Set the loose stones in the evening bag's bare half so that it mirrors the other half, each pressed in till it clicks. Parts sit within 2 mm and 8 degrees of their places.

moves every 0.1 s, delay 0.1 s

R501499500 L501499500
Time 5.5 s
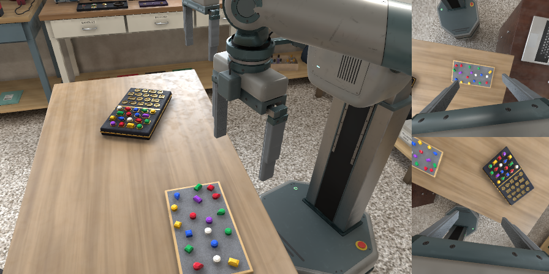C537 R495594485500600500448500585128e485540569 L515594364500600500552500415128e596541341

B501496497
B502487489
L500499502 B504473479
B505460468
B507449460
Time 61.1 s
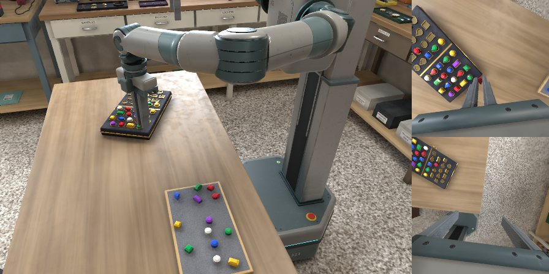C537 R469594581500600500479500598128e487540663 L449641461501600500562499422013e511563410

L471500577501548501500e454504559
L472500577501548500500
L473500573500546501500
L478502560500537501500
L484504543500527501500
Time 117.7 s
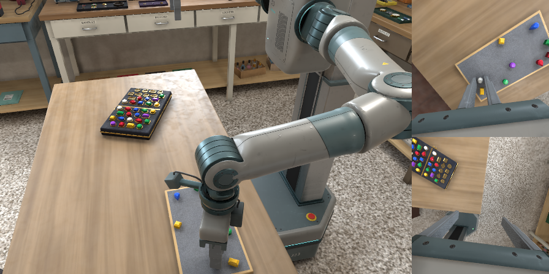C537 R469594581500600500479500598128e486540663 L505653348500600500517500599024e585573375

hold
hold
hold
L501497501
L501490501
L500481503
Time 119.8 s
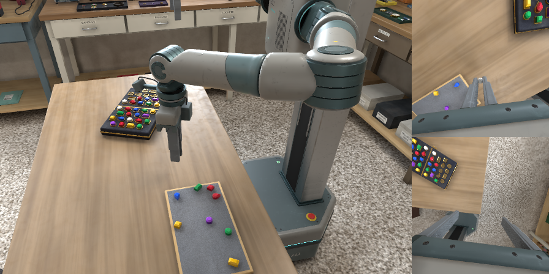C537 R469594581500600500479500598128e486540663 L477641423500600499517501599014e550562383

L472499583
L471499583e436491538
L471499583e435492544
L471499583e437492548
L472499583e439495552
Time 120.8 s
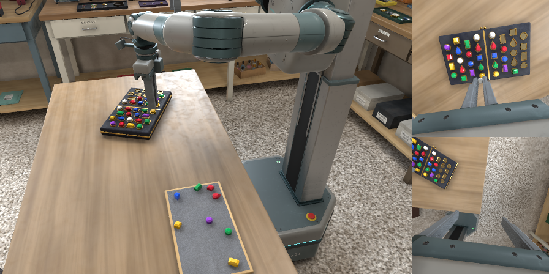C537 R469595581500600500479500598128e487540663 L453641489501600499517500599014e502558422

L473500578
L478502563e471503558
L485504545e480504543
L492506525
L497508511
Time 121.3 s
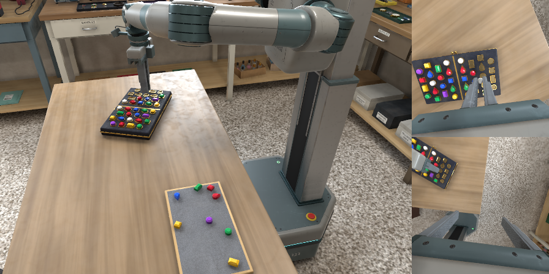C537 R469595581500600500479500598128e486540663 L444642513501600499517500598014e491559444

hold
hold
hold
hold
hold
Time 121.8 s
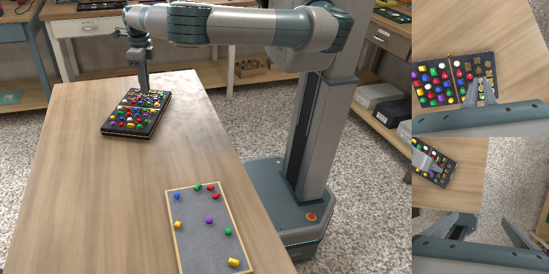C537 R469595581500600500479500598128e487540663 L443644514500600500517500599014e490560444

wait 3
L502500497
hold
L502500497
hold
hold
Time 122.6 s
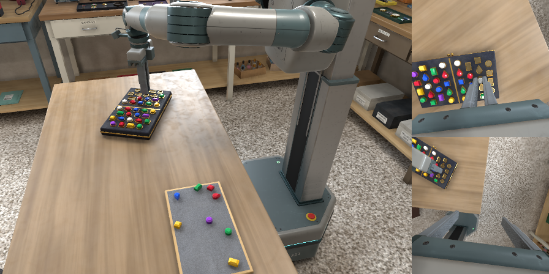C537 R469595581500600500479500598128e486540663 L444644513500600500517500599014e490560444

hold
L501502499
L501504500
L501507500
L501508500
L502508500
L502509499
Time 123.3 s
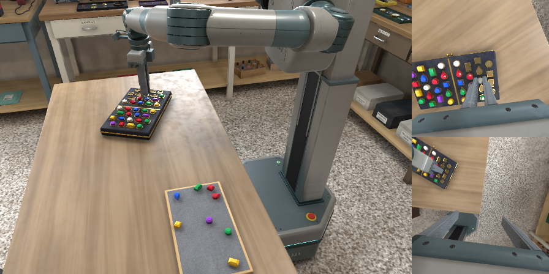C537 R469595581500600500479500598128e486540663 L444647513500600500517500599014e490562444

L502509499
L502511499
L502512499500500500500
L501510499
L501505499
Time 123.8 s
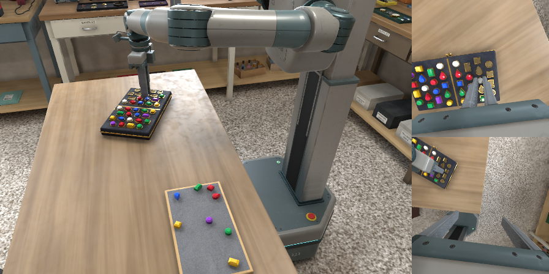C537 R469594581500600500479500598128e486540663 L444647513500600500517500599014e490562444

L501500499
L501499499
hold
hold
hold
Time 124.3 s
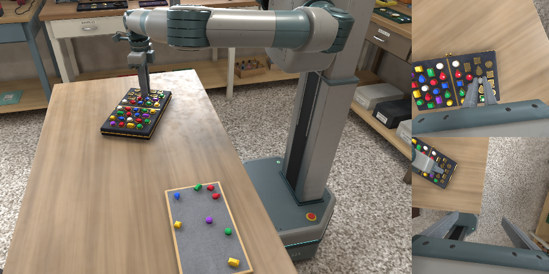C537 R469595581500600500479500598128e486540663 L444647513500600500517500599014e490562444

hold
hold
L501499499500500500510
L501499499500500500507
hold
L502499499
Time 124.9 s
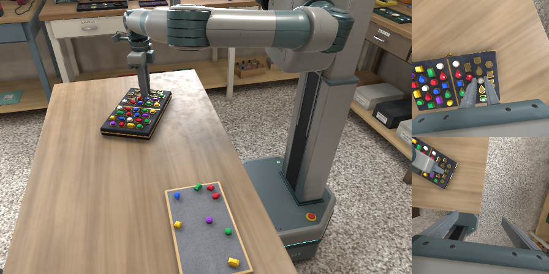C537 R469595581500600500479500598128e486540663 L444647513500600500517500599021e490562444

L502495499
L502487499
L503483495500502500500
L505485487500504500500
L510491470500508500503
L516495449500514500500
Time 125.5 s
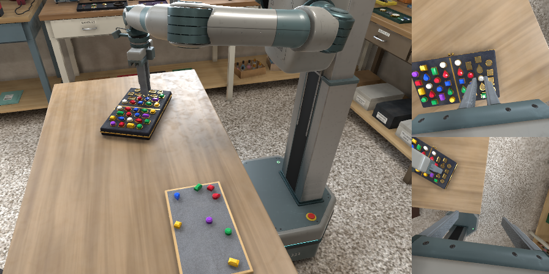C537 R469595581500600500479500598128e486540663 L444643511500600500520500598021e492559441

L521497433500519500500
L524497424500522500500
L525498421500522500500e541501437
L525498421500522500500e544501440
L526499421500523500500e547503443
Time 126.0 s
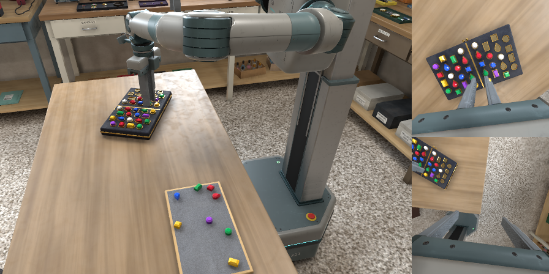C537 R469595581500600500479500598128e487540663 L452642485499600500544500590024e506559416

L526499421500523499500e549506446
L526499421500523499500e551506450
L525499421500522500500
L525499421499523500500
L525500421499523500500
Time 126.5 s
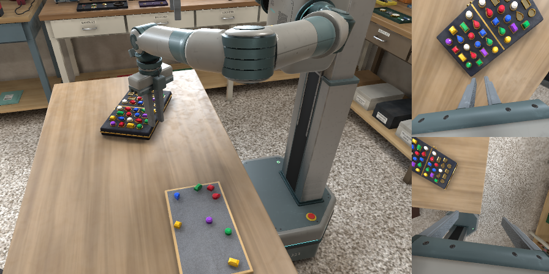C537 R469594581500600500479500598128e487540663 L462642453500600501570500572024e528562395

L525500421499523500500
L525500421499523499500e552509470
L525500421500523500500e551508474
L525500421499523500500e549506478
L526501422499522500500e547508481
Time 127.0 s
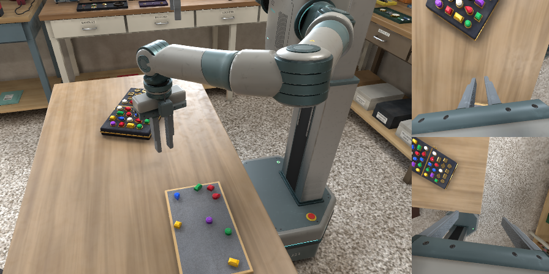C537 R469594581500600500479500598128e486540663 L471642422500600501589500546024e550565383

L525503423499522500500e542508485
L522507432499520500500
L517513447499516500500
L511516466499510500500
L506516483
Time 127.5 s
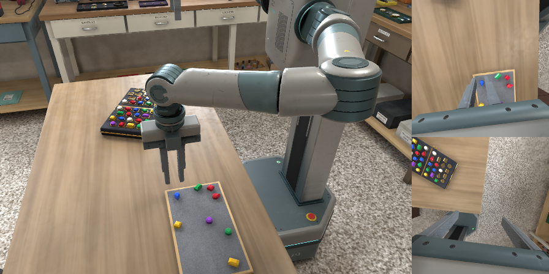C537 R469594581500600500479500598128e487540663 L480645395500600500598500521024e564569378

L503511494
hold
hold
L501499501500500500500
hold
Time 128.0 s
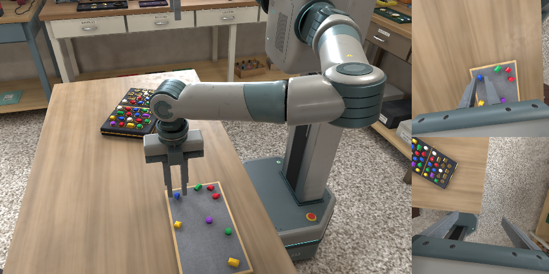C537 R469594581500600500479500598128e487540663 L481649392500600500598500518024e565570378

hold
L500499501
hold
L500500502
L500502502500499500500
L500505503
L500508502
L500509502
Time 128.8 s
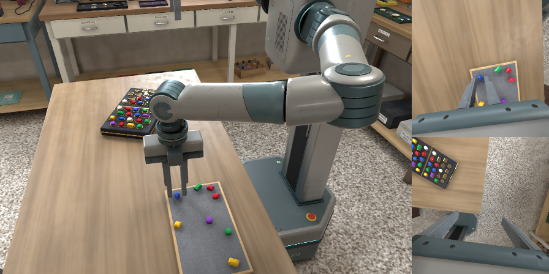C537 R469594581500600500479500598128e487540663 L481650392500600500598500519024e564570378

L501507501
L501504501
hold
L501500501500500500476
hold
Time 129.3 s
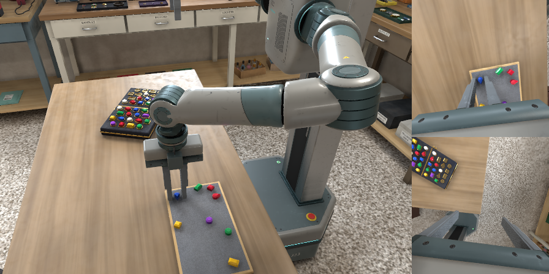C537 R469594581500600500479500598128e487540663 L481653392500600500598500519023e564571378

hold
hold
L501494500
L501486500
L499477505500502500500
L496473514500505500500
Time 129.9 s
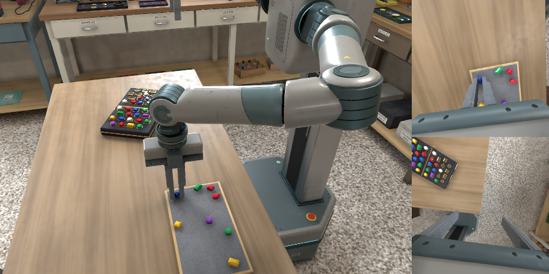C537 R469594581500600500479500598128e487540663 L481650392500600500598500519014e564570378

L490475531500513500500
L483480551500522500500e469487510
L477485567500530500500
L474489577500534500500
L473493580500536500500
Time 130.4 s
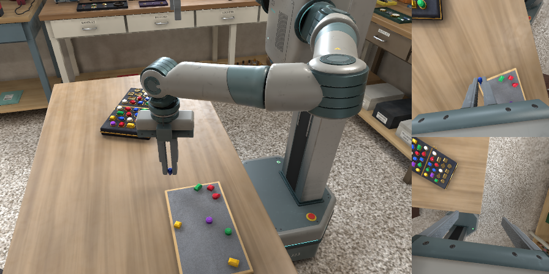C537 R469594581500600500479500598128e486540663 L474643411500600500599500489013e553566381

L473495581500536500500e443491527
L473497580500536500500
L473497581500536500500
L473498581501536500500
L473498581501537500500
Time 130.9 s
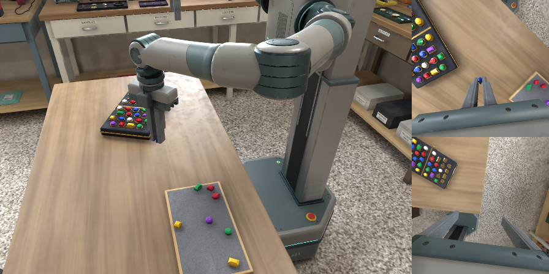C537 R469594581500600500479500598128e486540663 L462641443501600499582499443013e530563393

L473499580501537500500e443499546
L473499580501536501500e445498550
L473499580500536501500e447498554
L473499580500536501500e449501558
L473499580500536501500e451503562
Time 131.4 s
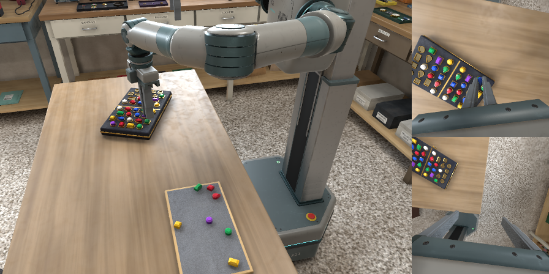C537 R469595581500600500479500598128e487540663 L451641475500600499544499410013e508562413

L473499580501536500500e455505564
L473500579501536500500e458505568
L474500578501536501500e461507571
L477501569500531501500
L483502554500524501500
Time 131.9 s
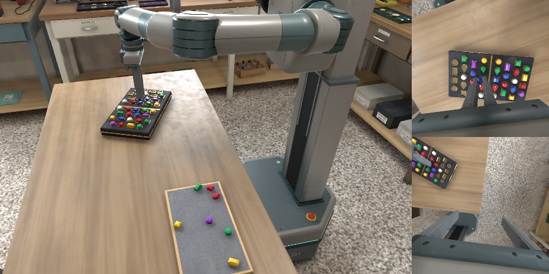C537 R469595581500600500479500598128e487540663 L439642506501600500496500400013e491564440

L489505534501516501500
L495507517
L498507506
hold
L501502500
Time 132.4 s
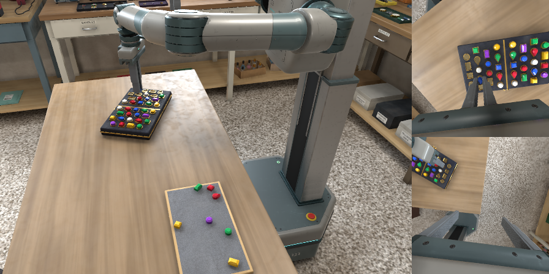C537 R469594581500600500479500598128e486540663 L436644515500600500482500402013e488566448

hold
hold
hold
L502502498
L502505498
L502507499
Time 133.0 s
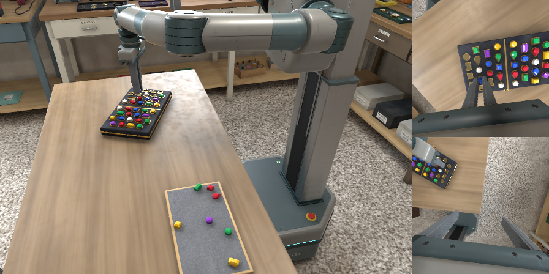C537 R469595581500600500479500598128e487540663 L436645515500600500482500402013e488567447

L501508499
L501508500
L501509499
L502509499
L502511499
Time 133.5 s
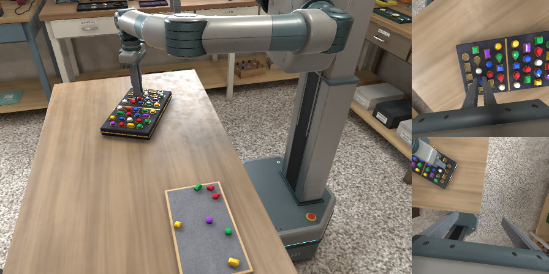C537 R469594581500600500479500598128e487540663 L436647515500600500482500402013e488568447

L501511499
L502509499
L502505499
L502499499
L502498499
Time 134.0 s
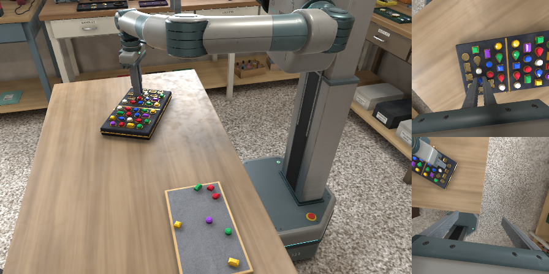C537 R469595581500600500479500598128e486540663 L436648515500600500482500402013e488569448

hold
hold
hold
hold
hold
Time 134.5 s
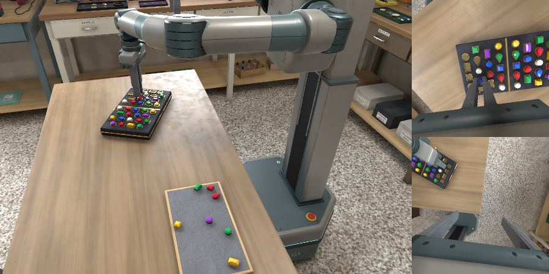C537 R469595581500600500479500598128e487540663 L436648515500600500482500402013e488569447

L502498499500500500510
L502498499500500500507
hold
hold
L501495500
L501488499
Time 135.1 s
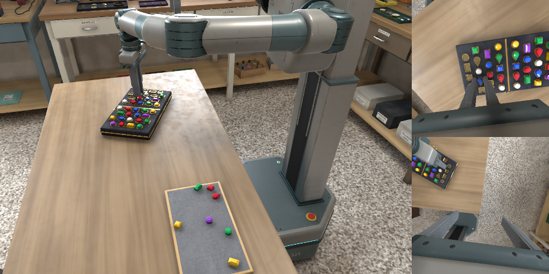C537 R469594581500600500479500598128e487540663 L437647515500600500483500402020e488568447

L502483495500499500500
L505485486500496500500
L511490470500492500503
L517495450500487500500
L522497434500482500500
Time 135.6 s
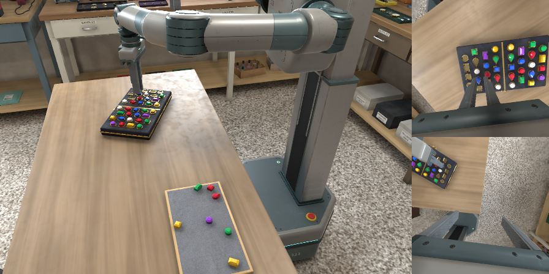C537 R469595581500600500479500598128e487540663 L438643510500600500487500401023e491565440

L525498425500480500500e532495439
L526498422500479500500e537496438
L526498422500479500500e540495441
L526498422500478500500
L526499421500478499500
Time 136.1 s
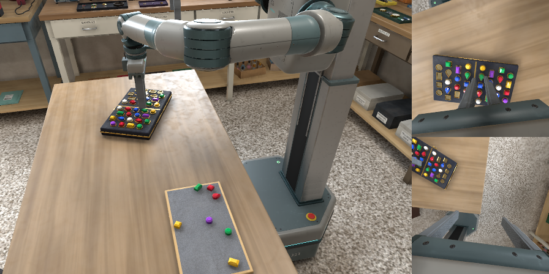C537 R469594581500600500479500598128e487540663 L447642480499600500515500401023e506563415

L526499421500478499500
L526499421500478499500
L526499422499479500500
L527499422499479500500e550502461
L527499423499479500500e550501465
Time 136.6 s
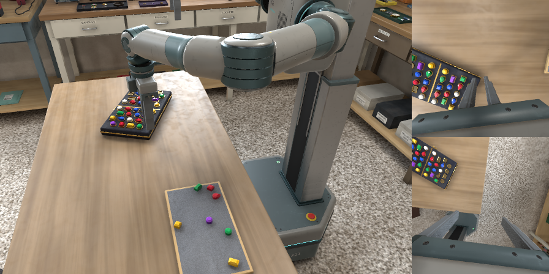C537 R469594581500600500479500598128e487540663 L457642449499600500544501410023e527565395

L526499422500478500500
L526499422500478500500
L526500422500478499500
L526500422500479499500
L526500423499479500500e542506482
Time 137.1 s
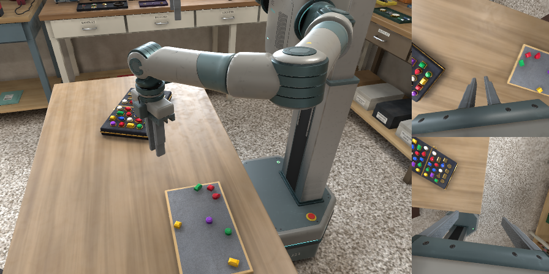C537 R469594581500600500479500598128e487540663 L467642418500600501568501427023e548567383

L526499423499479500500e539504485
L526499423499478500500e538504487
L526501423499478500500e532504490
L526503423499479500500
L523507432499481500500
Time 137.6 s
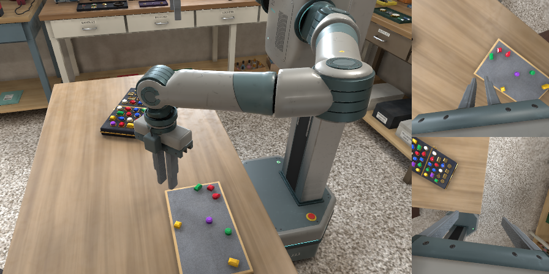C537 R469594581500600500479500598128e486540663 L477643387500600500587500450023e563569378

L518513448499486500500
L512516467499491500500
L506516484
L503511494
hold
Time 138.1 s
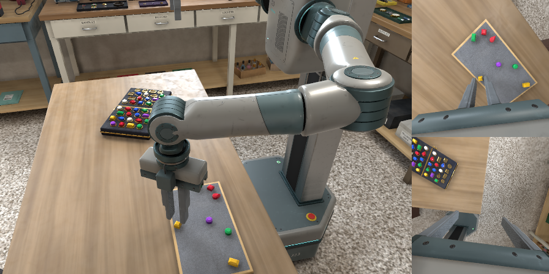C537 R469594581500600500479500598128e487540663 L483648370500600500594500465023e568572377

hold
hold
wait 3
L500498503
L500498504
hold
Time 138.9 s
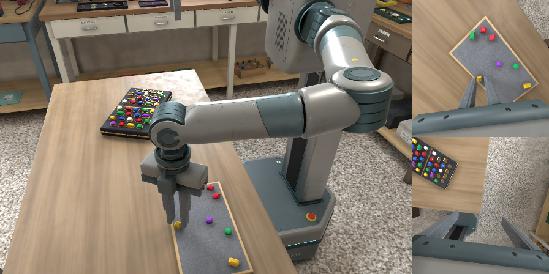C537 R469594581500600500479500598128e486540663 L483649370500600500594500465023e568572377

hold
hold
hold
L500505501
L500510501
L500512500
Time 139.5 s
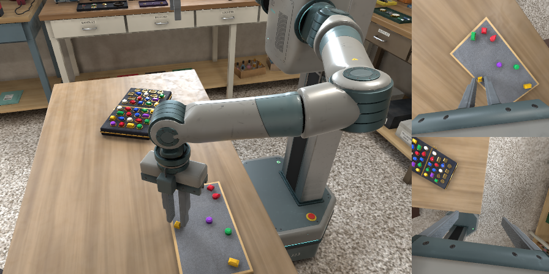C537 R469594581500600500479500598128e486540663 L483650370500600500594500465023e567572377

L501508500
hold
L501500501500500500477
hold
hold
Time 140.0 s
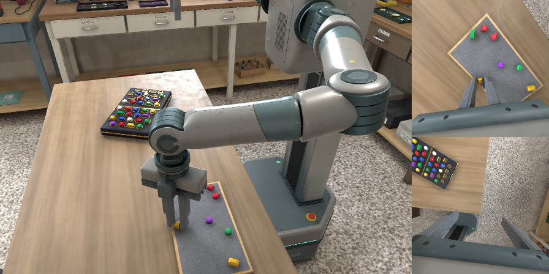C537 R469594581500600500479500598128e487540663 L483653370500600500594500465013e567573377

hold
L500497501
L501490501
L500482503
L498475510500497500500
L494473521500493500500
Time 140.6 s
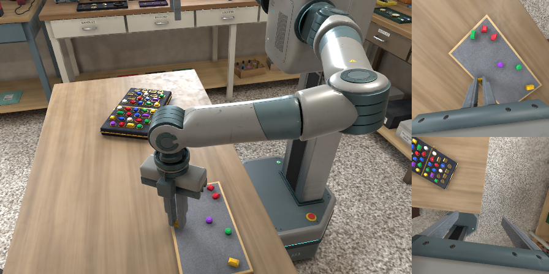C537 R469594581500600500479500598128e486540663 L482650370500600500594500465013e567572377

L486477541500486500500e485489504
L479482559500480500500e475488507
L475487572500476500500e466488510
L473491578500474500500e460490513
L472493580501473500500e458491515
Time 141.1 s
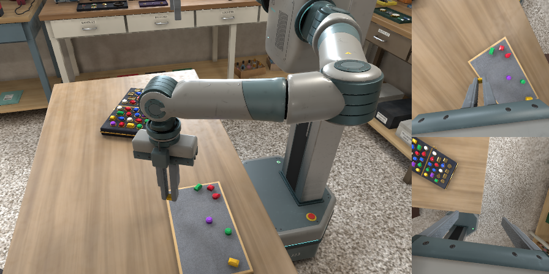C537 R469595581500600500479500598128e486540663 L476643389500600499599500487013e558568379

L473495580501473500500e454492518
L473497580501473500500e451493521
L473498580501473500500e448492525
L472498580500472501500
L472499580500472501500
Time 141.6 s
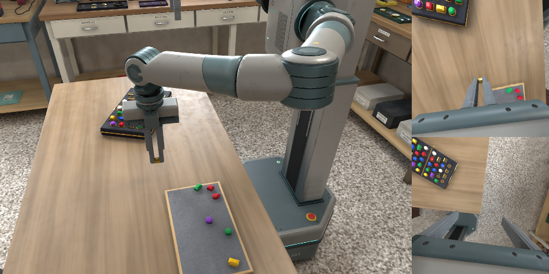C537 R469594581500600500479500598128e486540663 L464641420501600500597499524013e539564388

L472499580500473501500
L473499579501473500500
L473498579501473500500e446494544
L473499579501472500500e447494548
L473499580500473501500e448495552
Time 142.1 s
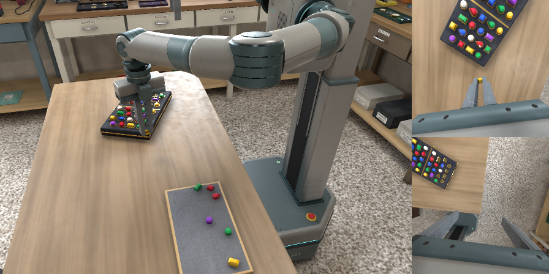C537 R469595581500600500479500598128e486540663 L452641452501600500582500558013e518561403

L473499580500473501500e450496556
L473499579500473501500e452497560
L472499579500473501500
L472499579500473501500
L473500579501473501500
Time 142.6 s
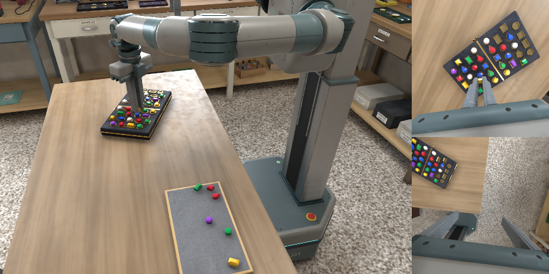C537 R469595581500600500479500598128e487540663 L441641483501600499555500584013e499560427

L473500578501473501500
L475500574501474501500
L479501561500479501500
L486504544500485501500
L492506524500491501500
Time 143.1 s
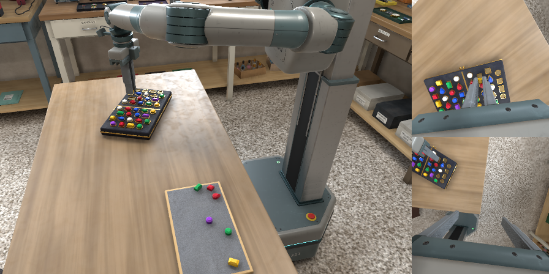C537 R469595581500600500479500598128e487540663 L430642512501600500523500597013e487562452

L497508510
hold
L501503500
hold
hold
